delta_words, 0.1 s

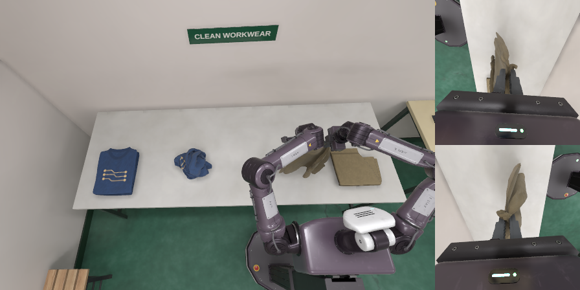R 504 1056 506, -9 98 18, 2 18 -98, 8. L 366 1055 504, 12 98 18, -2 -18 98, 8. Base. Camera 1554, -4 90 44, 100 4 0

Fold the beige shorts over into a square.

R down 1 away 3 tipaway 0 close 1 L down 1 away 3 tipaway 0 close 4 B500500500
